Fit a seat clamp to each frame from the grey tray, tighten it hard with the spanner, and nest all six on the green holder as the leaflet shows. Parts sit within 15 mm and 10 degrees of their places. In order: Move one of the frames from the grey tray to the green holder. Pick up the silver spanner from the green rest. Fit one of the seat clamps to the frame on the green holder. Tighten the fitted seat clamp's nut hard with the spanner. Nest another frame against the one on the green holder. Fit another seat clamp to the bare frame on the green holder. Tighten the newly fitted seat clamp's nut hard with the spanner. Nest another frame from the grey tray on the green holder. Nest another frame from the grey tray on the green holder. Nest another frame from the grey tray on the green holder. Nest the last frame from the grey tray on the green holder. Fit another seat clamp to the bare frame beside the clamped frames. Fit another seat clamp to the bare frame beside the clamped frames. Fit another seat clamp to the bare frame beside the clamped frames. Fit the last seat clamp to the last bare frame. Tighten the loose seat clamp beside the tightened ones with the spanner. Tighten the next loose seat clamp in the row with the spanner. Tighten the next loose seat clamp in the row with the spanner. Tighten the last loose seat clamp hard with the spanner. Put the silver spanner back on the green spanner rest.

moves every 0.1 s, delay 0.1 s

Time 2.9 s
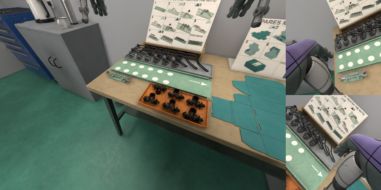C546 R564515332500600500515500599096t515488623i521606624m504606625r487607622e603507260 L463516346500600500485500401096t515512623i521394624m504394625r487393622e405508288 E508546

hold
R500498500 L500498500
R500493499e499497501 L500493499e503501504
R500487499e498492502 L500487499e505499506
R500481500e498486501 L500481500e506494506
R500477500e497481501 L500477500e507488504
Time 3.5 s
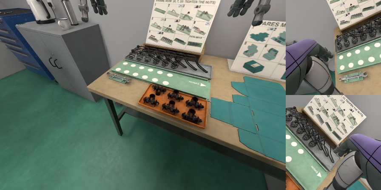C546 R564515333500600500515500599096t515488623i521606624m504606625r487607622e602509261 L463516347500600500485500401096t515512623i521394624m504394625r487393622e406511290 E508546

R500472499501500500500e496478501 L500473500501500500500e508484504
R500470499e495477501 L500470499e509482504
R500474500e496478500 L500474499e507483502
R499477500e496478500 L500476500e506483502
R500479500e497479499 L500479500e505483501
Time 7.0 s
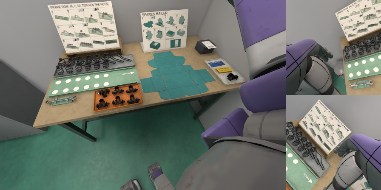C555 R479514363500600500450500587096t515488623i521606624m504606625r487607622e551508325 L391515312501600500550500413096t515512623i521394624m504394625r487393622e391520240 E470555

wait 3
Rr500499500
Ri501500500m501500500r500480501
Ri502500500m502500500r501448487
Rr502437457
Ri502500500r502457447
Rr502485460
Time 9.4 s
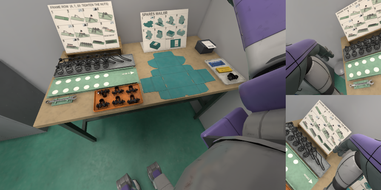C555 R479514363500600500450500587096t515488623i524605624m506606625r490540566e550508326 L391515312500600500550500413096t515512623i524395624m506394625r490460566e390520240 E470555

B516521519
R496501500 B520526524
B523531528
B526535531
B527536533
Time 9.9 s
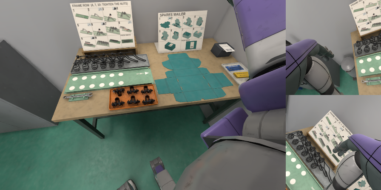C555 R479514363500600500450500587096t515488623i524605624m506606625r490540566e554508325 L391515312500600500550500413096t515512623i524395624m506394625r490460566e393520241 E470555

B527537533
B527537533
B525535531
B523532529
B521528526
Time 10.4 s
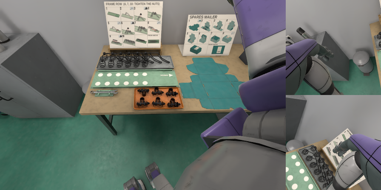C555 R479514363500600500450500587096t515488623i524605624m506606625r490540566e555508325 L391515312501600500550500413096t515512623i524395624m506394625r490460566e393520241 E470555

B518523521
B514518517
B509511511
B504505505
B505504504
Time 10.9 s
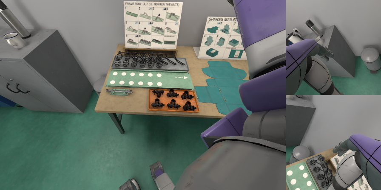C555 R479514363501600500450500587096t515488623i524605624m506606625r490540566e552507325 L391515312501600500550500413096t515512623i524395624m506394625r490460566e392520240 E470555

B512509510
B522517520
B530524528
B538531535
B543534539
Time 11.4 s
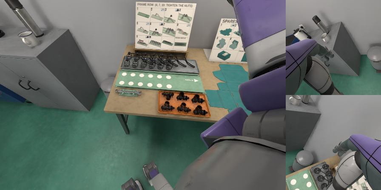C555 R479514363500600500450500587096t515488623i524605624m506606625r490540566e554508324 L391515312500600500550500413096t515512623i524395624m506394625r490460566e393520240 E470555

B546536541
B544535540
B542534539
B537530535
B531526529
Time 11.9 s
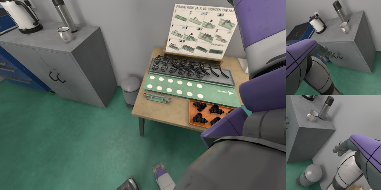C555 R479514363500600500450500587096t515488623i524605624m506606625r490540566e555508324 L391515312501600500550500413096t515512623i524395624m506394625r490460566e394520240 E470555

B523519521
B514511513
hold
hold
hold
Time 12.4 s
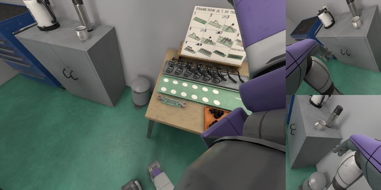C555 R479514363501600500450500587096t515488623i524605624m506606625r490540566e551507325 L391515312501600500550500413096t515512623i524395624m506394625r490460566e391520240 E470555

hold
hold
hold
hold
hold
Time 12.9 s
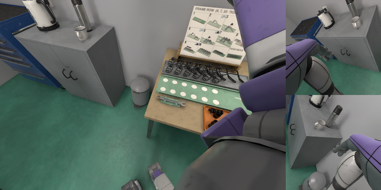C555 R479514363500600500450500587096t515488623i524605624m506606625r490540566e551508325 L391515312501600500550500413096t515512623i524395624m506394625r490460566e391520240 E470555

hold
R499501500499500501500
R497504499497501503500
R496507498494502506500
R494509497491503508500e504507502
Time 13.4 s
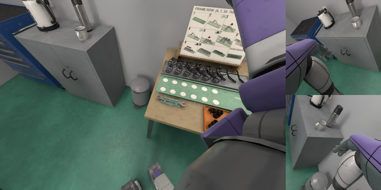C555 R478515363497600497451501587096t515488623i524605624m506606625r490540566e551508326 L391515312501600500550500413096t515512623i524395624m506394625r490460566e391520240 E470555

R491512496488505511500e507507501
R489513495484506514500e508508501
R488514494480508517500e508512502
R488512494477510519500e509516502
R487511493473513520500e509516502
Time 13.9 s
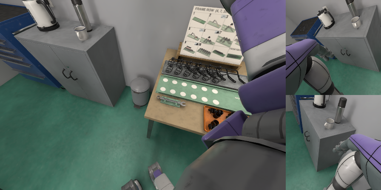C555 R471521359472592472459515590096t515488623i524605624m506606625r490540566e554513327 L391515312501600500550500413096t515512623i524395624m506394625r490460566e391520240 E470555

R487509494469514521500e511518501
R489506496464517523500e515518500
R491502499460519524500e515521500
R495497503455521524500e517523498
R499494510450523523500e517521497
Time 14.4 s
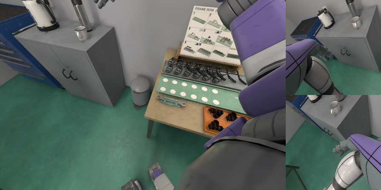C555 R464522356434551444470550581096t515488623i524605624m506606625r490540566e560522327 L391515312501600500550500413096t515512623i524395624m506394625r490460566e391520240 E470555

R504492518446525523500e520519495
R510493527441526523500e520521494
R518493536438526524500e521521493
R527498545434525524500e521520491
R535505552432524524500
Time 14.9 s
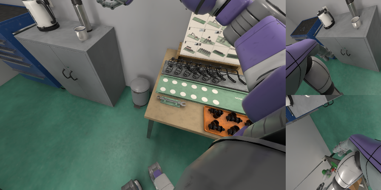C555 R468515371409461483459591510096t515488623i524605624m506606625r490540566e570532324 L391515312501600500550500413096t515512623i524395624m506394625r490460566e391520240 E470555

R544512557430524525500
R552524558429523527500
R561532559427524531500
R567541555427523533500
R571549548430523536500
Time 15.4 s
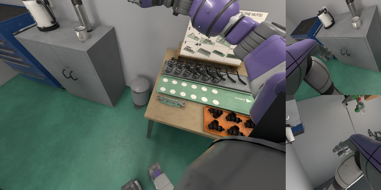C555 R492523401441459570419534452096t515488623i524605624m506606625r490540566e581542318 L391515312501600500550500413096t515512623i524395624m506394625r490460566e390520240 E470555

R571555540434524538500
R569560532436526539500
R564561523441528540500
R558564515444532539500
R546563507450533535500
